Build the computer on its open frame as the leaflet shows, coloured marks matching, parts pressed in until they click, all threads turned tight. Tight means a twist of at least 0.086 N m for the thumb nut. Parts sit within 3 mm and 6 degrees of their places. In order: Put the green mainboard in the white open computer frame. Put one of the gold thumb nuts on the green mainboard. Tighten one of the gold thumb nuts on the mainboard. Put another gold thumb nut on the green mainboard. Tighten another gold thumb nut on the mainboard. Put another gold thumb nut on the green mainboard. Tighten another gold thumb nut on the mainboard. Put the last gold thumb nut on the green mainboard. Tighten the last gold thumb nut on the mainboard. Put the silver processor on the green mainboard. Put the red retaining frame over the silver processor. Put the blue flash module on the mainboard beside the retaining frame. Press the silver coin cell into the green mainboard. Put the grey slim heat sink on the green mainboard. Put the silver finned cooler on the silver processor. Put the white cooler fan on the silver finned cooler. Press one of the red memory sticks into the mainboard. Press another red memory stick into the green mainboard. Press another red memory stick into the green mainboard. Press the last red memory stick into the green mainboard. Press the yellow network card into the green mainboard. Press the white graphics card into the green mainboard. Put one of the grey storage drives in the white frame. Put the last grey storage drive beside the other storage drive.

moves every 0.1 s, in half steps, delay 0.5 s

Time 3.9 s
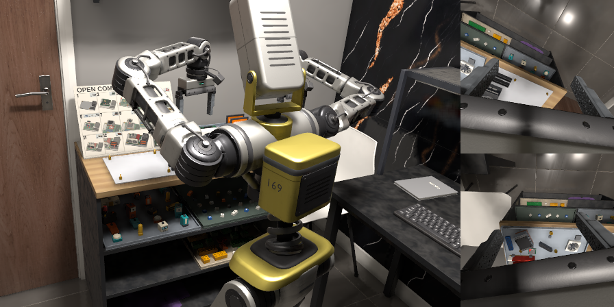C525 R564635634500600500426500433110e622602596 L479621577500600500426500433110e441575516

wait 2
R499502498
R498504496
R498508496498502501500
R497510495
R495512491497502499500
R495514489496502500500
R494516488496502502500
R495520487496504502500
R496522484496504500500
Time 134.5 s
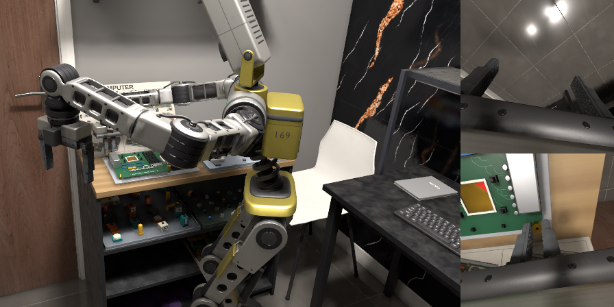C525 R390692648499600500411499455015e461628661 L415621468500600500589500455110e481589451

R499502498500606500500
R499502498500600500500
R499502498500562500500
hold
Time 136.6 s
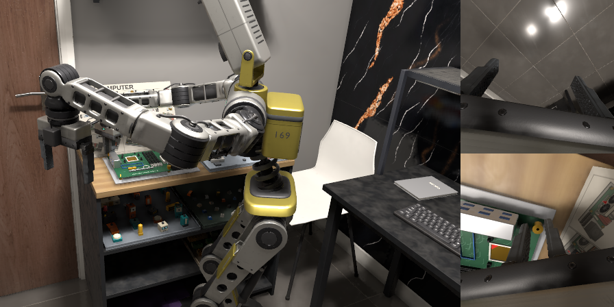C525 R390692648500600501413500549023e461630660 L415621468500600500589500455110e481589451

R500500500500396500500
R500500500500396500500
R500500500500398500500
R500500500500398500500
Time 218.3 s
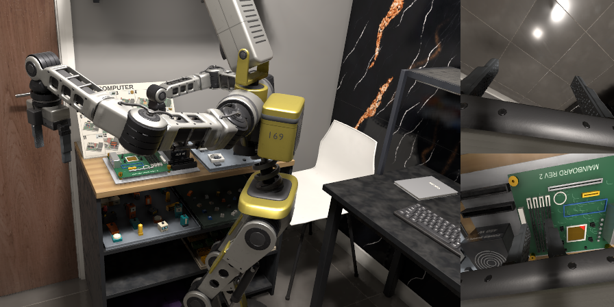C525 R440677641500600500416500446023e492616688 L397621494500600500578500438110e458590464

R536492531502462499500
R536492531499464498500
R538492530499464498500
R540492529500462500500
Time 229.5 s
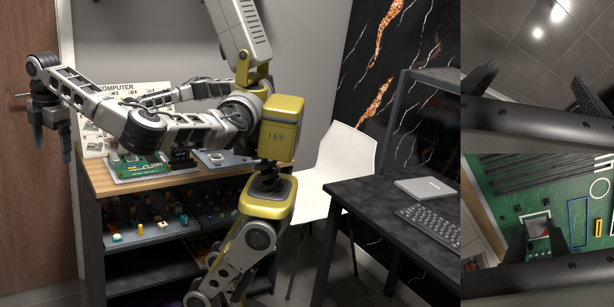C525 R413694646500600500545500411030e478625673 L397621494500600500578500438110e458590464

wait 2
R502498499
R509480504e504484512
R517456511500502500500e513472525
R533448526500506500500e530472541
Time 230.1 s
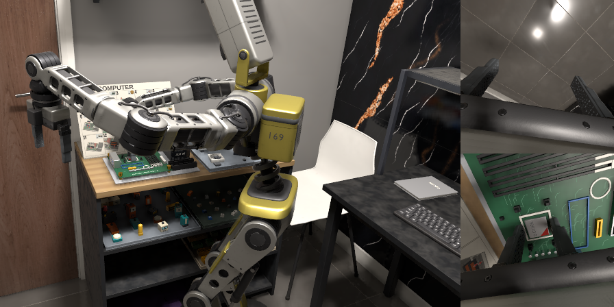C525 R413694646500600500545500410036e478625673 L397621494500600500578500438110e458590464

R552454541500510500500e548476554
R565460552500512500500
R574466561499514498500
R575470567499514498500
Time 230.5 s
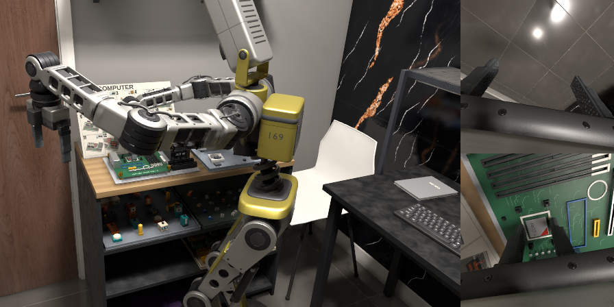C525 R414691647500600500544500410037e479624674 L396621494500600500578500438110e458590464

R572472571500514500500
R569480575500514500500
R569486577499514498503
R565492579499514498500
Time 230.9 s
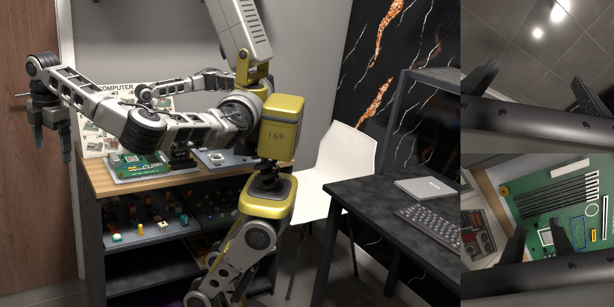C525 R424683655500600500539500408037e489618685 L397621494500600500578500438110e458589464

R563494580500514500506
R562498583502514499500
R561500585501514497505
R558506587499516498500
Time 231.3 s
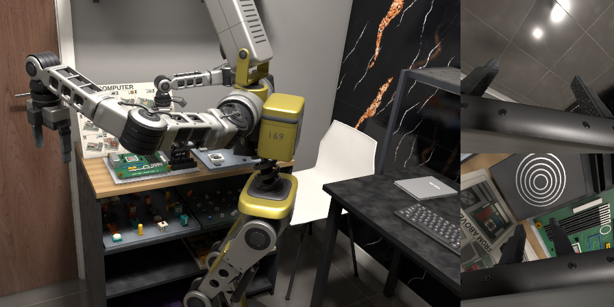C525 R440677671499600500528500404037e507615696 L397621494500600500578500438110e458589464

R557512585500514500506
R555516586500514500500
R555518586500514500506
R553520587500514500500
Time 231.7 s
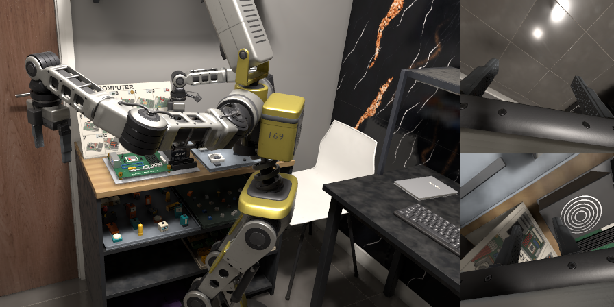C525 R454675689500600500518500402046e525612701 L397621494500600500578500438110e458589464

R555520586502514499500
R555520586502516499500
R554522585500514500500
R556522584500514500500
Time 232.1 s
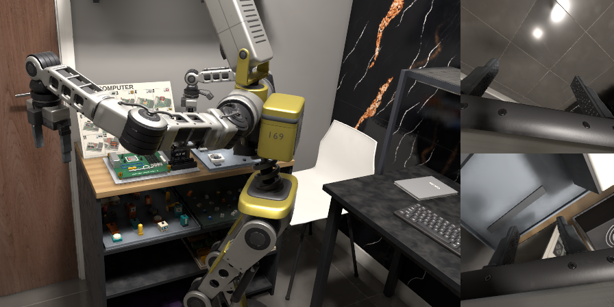C525 R467677708500600500506500400057e537610702 L397621494500600500578500438110e458589464

R556524584502514499500
R554526580502514499500
R551526573500512500500
R542522557500510500500
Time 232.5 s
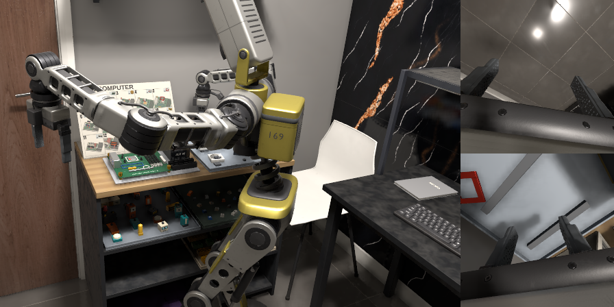C525 R480682730500600500494500400063e544610701 L397621494500600500578500438110e458589464

R531516538503508501500e487502502
R516508519
R504502507
hold
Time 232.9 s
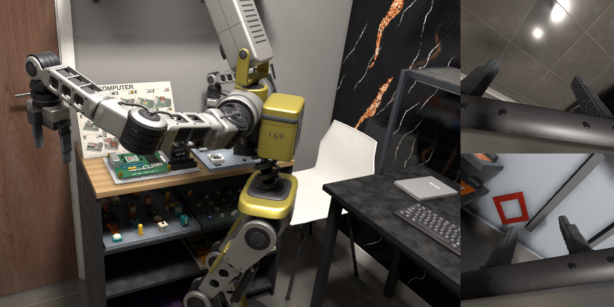C525 R492688748501600499483499401063e543611701 L397621494500600500578500438110e458589464

hold
R500518500
R500534500
R498538501
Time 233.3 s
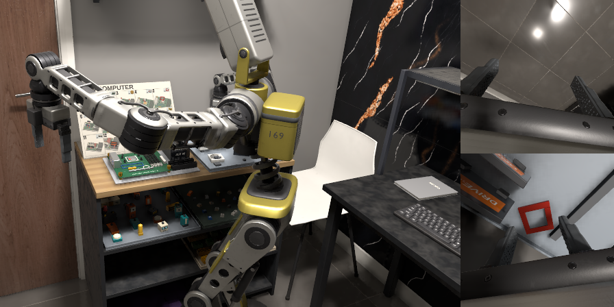C525 R498691755500600500479500402063e540612701 L397621494500600500578500438110e458589464

R500530500
R500516500
R500504500
hold
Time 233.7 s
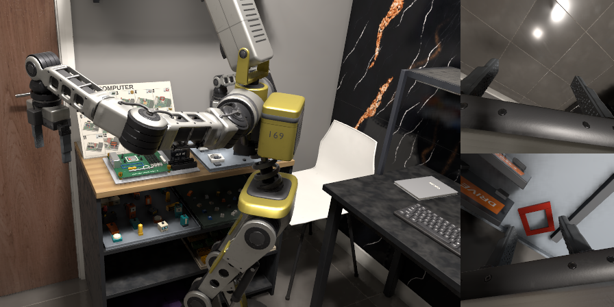C525 R498694755500600500479500402063e539613701 L397621494500600500578500438110e458589464

hold
R500500500500500500460
R500500500500500500460
R500500500500500500460
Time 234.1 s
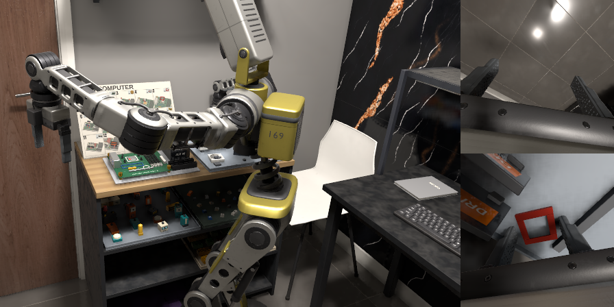C525 R498699755500600500479500402063e537616701 L397621494500600500578500438110e458589464

R500500500500500500490
R500498500500500500490
R500490500500500500490
R500480500
R500476500
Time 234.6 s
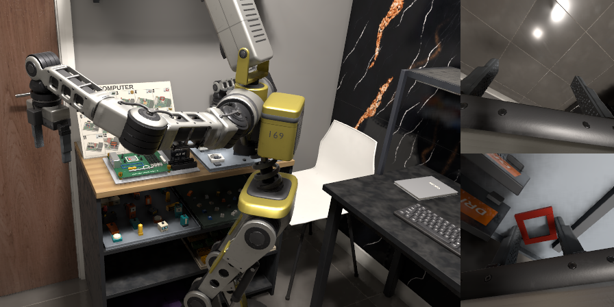C525 R498699755500600500479500402051e537616701 L397621494500600500578500438110e458589464

R500480500
R500490500
R500496500
hold
hold
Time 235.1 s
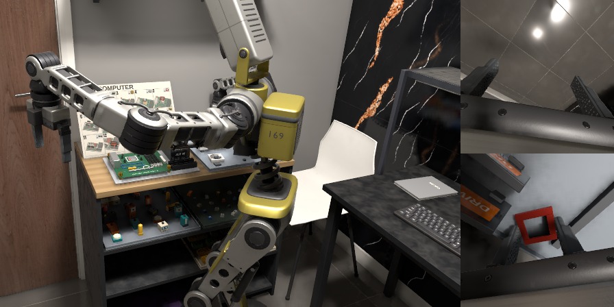C525 R498696755500600500479500402051e538615701 L397621494500600500578500438110e458589464

R500474500
R499446498
R495432494500502500500
R487432484497504499500
R473446464497508499500
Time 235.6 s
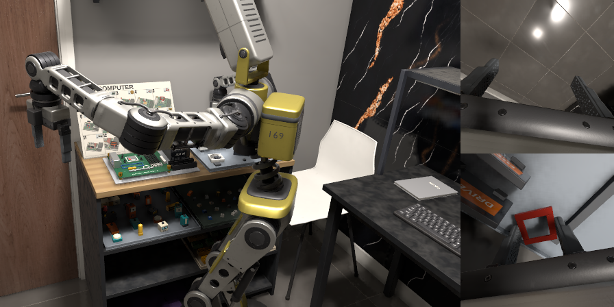C525 R498694755500600500479500402051e539613701 L397621494500600500578500438110e458589464

R459462447500514500500
R446472433500516500500
R439478424500518500500
R433482417500518500500
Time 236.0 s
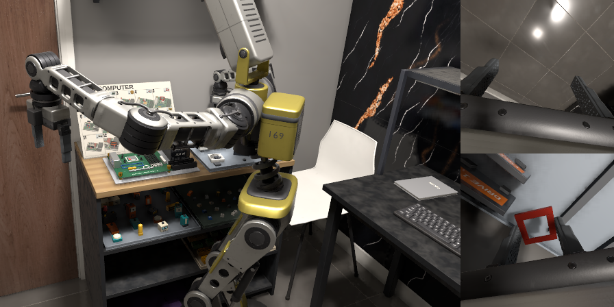C525 R497684754500600501478501402051e543610701 L397621494500600500578500438110e458589464

R433484417498520501500
R436484418498520501500
R436484418498520501500
R434484419498520501500e458500506
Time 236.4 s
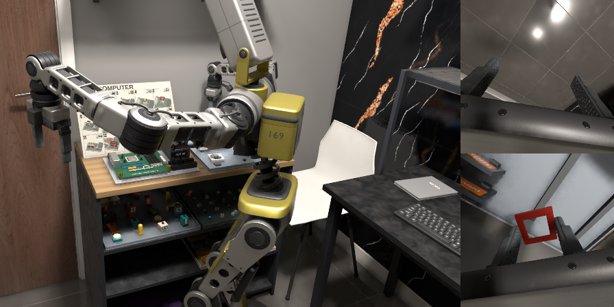C525 R489674744500600500469500405051e546608701 L397621494500600500578500438110e458589464

R434486419499520498500e450500503
R435490416499520498500e446504500
R435498416500520500500e443506498
R434506419500520500500e436506494
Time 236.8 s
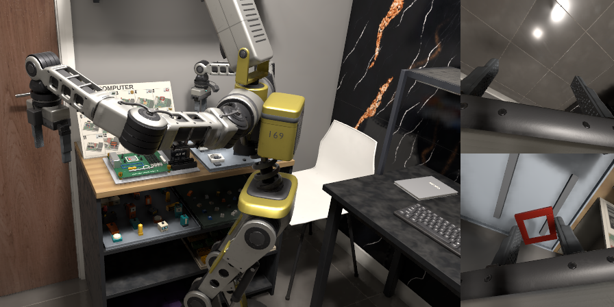C525 R475671725500600500456500410051e542608701 L397621494500600500578500438110e458589464

R436514418498518501500
R436520418498518501500
R437524420500520500500
R435524421501520502500
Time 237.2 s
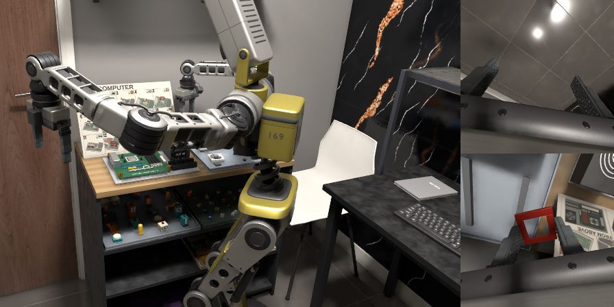C525 R460668707501600500443500418051e532609702 L397621494500600500578500438110e458590464

R435524421501520502500
R437526420498518501500e424514465
R437528420498518501500e425512459
R438528422501518502500e427512454
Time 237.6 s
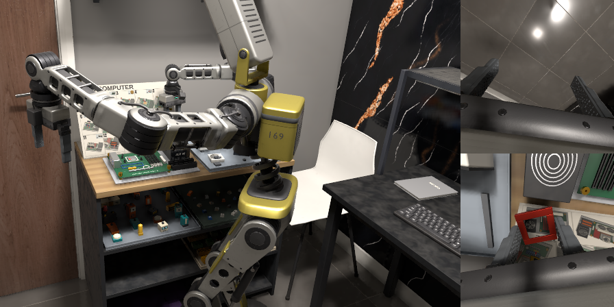C525 R446670689501600500431500427051e517611700 L397621494500600500578500438110e458589464

R438532422501518502500
R440536427500518500500
R449538434500516500500
R462538452499512503500
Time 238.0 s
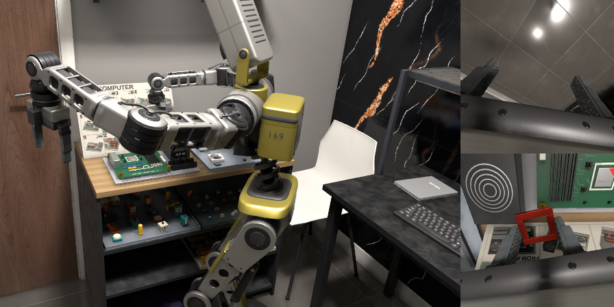C525 R432676671501600500421500438051e500615693 L397621494500600500578500438110e458590464

R478536471499506503500
R491522487
R496508497
R500500500500500500500
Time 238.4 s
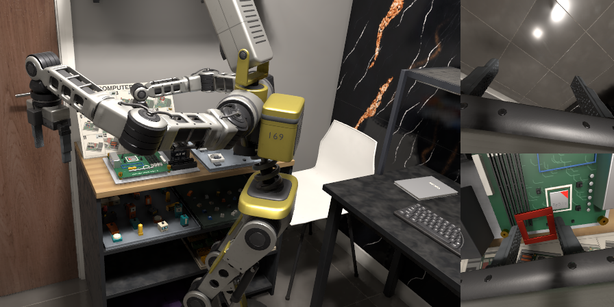C525 R418683654501600500413501450051e484619681 L397621494500600500578500438110e458590464

hold
R500500500
R501508502
R503514501
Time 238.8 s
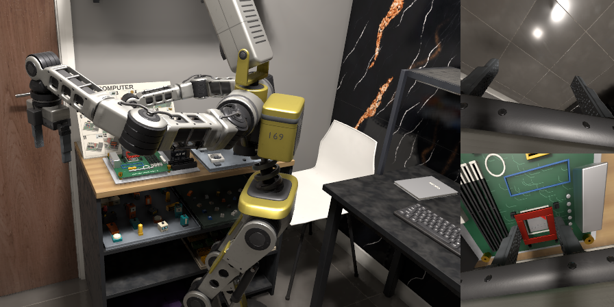C525 R413690646500600499411500455051e479623673 L397621494500600500578500438110e458590464

R502516499
R500512500
R500512500
R500510500
R500506500
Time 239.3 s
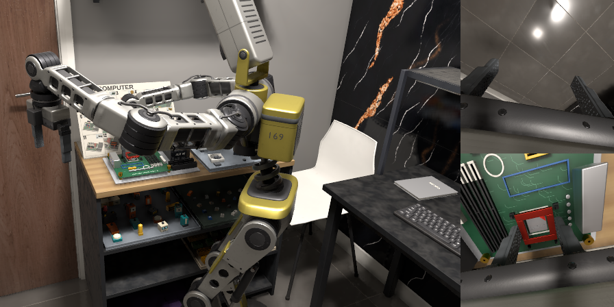C525 R413691646500600499411500455051e479624673 L397621494500600500578500438110e458590464

hold
hold
R500508500
R500512500
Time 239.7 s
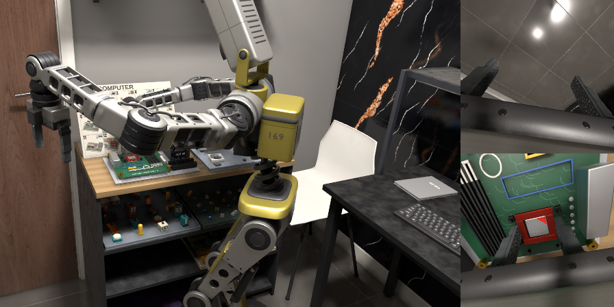C525 R413694646500600500411500455051e479625673 L397621494500600500578500438110e458590464

R500518500
R500522500
R500524500
R500526500
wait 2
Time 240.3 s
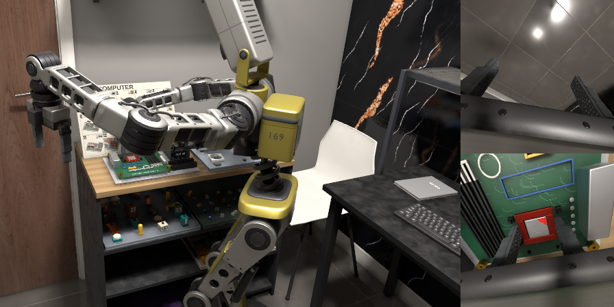C525 R413694646500600500411500455051e478625672 L397621494500600500578500438110e458590464

R500516500
R500510500
R500504500
R500498500
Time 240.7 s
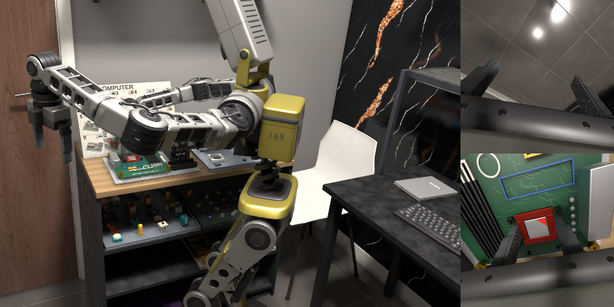C525 R413695646500600500411500455051e478626672 L397621494500600500578500438110e458590464

R500494500
R500492500
hold
hold
R500492500500500500510
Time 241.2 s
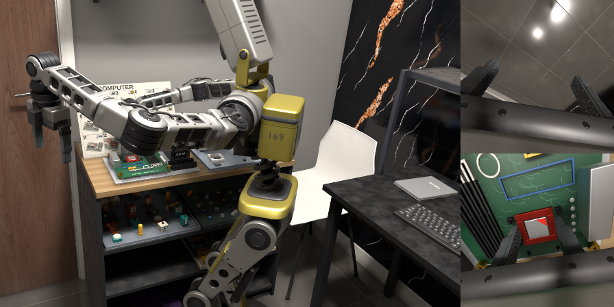C525 R413695646500600500411500455051e478626672 L397621494500600500578500438110e458590464

R500492500500500500507
hold
hold
R502494499
R502478499
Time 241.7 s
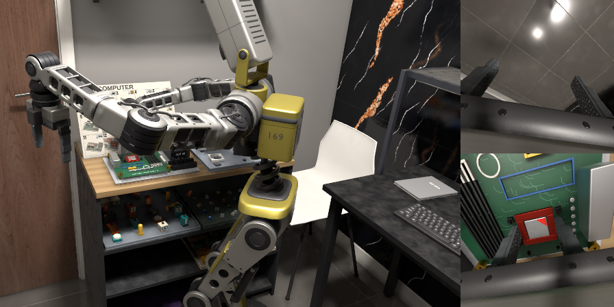C525 R413695646500600500411500455051e479626673 L396621494500600500578500438110e458590464

R500466500e499478507
R500466500
R500476500
R500490500
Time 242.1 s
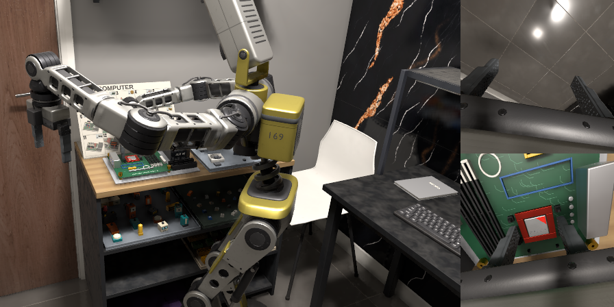C525 R413694646500600500411500455058e479625673 L397621494500600500578500438110e458590464

R500498500
hold
hold
B500500495
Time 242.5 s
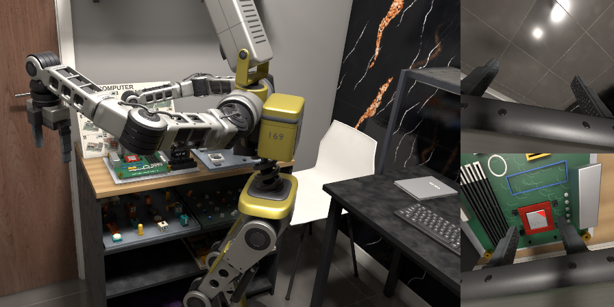C525 R413687646500600500411500455058e479622674 L397621494500600500578500438110e458590464

B500500481
B500500464
R502502504500502500500 L500500504 B500500455
L499500503 B500500459
B500500474
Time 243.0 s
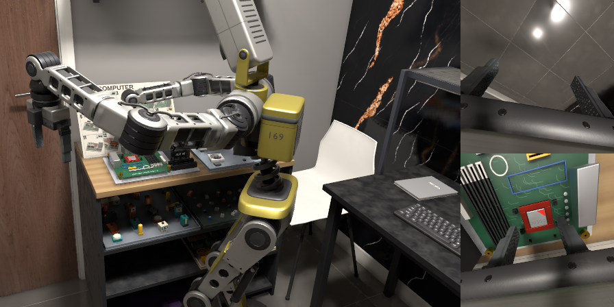C525 R413686646500600500410500455058e479621674 L396621494500600500578500438110e458590464

R499498498
R498498496 L500500496
L501500497
hold
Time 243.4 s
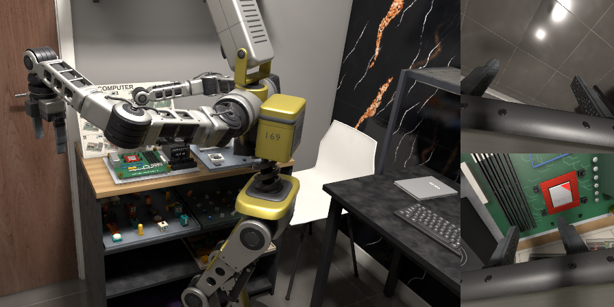C525 R422686659500600500406500466058e489621679 L389621509500600500571500430110e448590471

hold
hold
hold
R521482505500506500500
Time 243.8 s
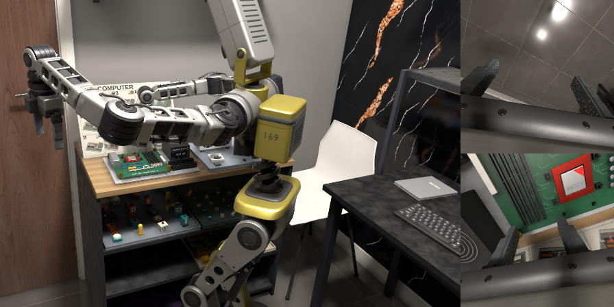C525 R425686662500600500405500469058e494621681 L387621513500600500569500428110e444590475

R541464510500512500500
R563452517500516500500
R582452521500520500500
R593462524500526500500
R600472525499528498500
